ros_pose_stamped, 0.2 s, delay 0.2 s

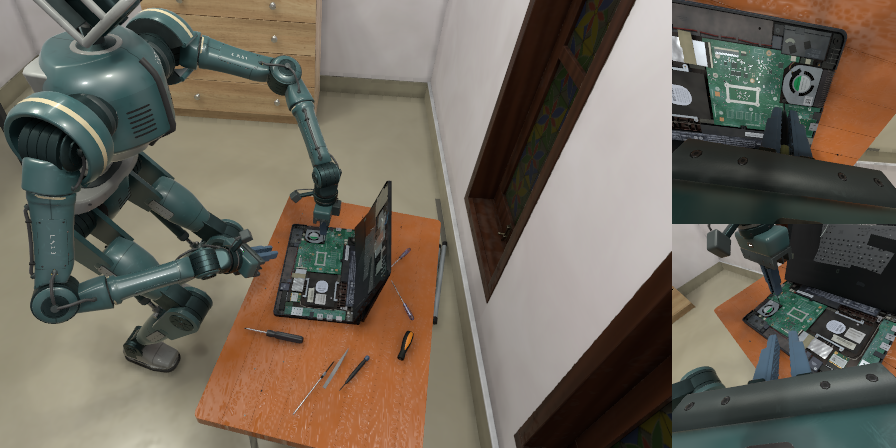R 398 -60 133, 51 72 -48, 82 -58 0, 14. L 507 116 72, 0 1 -100, -3 100 1, 9. Base. Camera 685 -828 1069, -11 70 -71, 98 20 5
right_pose: {position: {x: 0.3976, y: -0.0603, z: 0.1326}, orientation: {x: -0.763, y: -0.394, z: -0.454, w: 0.237}}
right_gripper: {position: 0.0138}
left_pose: {position: {x: 0.5065, y: 0.1163, z: 0.0723}, orientation: {x: -0.015, y: 1.000, z: 0.003, w: 0.001}}
left_gripper: {position: 0.0088}
base: {forward: 0.0000, left: 0.0000, turn_left: 0.000}

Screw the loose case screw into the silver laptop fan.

left_pose: {position: {x: 0.5064, y: 0.1162, z: 0.0723}, orientation: {x: -0.249, y: 0.968, z: 0.002, w: 0.003}}
left_gripper: {position: 0.0004}
base: {forward: -0.0001, left: 0.0000, turn_left: 0.000}
